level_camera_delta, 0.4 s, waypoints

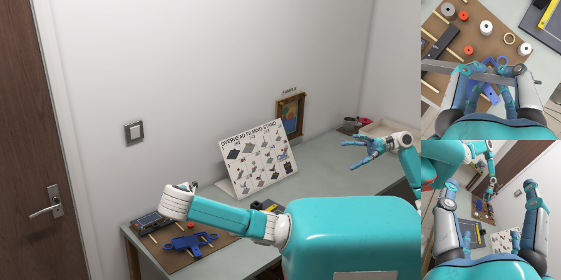R 535 848 1462, -95 7 -30, -30 -1 95, 126, tips 0 -73 123, 72 0 123, 0 72 123, -72 0 123. L -79 1108 1428, 23 85 48, 82 -43 38, 24, tips 0 18 122, 19 0 122, 0 -20 123, -20 0 123. Base. Camera 1253, -1 47 88, 100 3 0

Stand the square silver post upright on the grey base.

R500500500 L585461563506474457485t500468475i458500461m500543461r544500459 B500500500
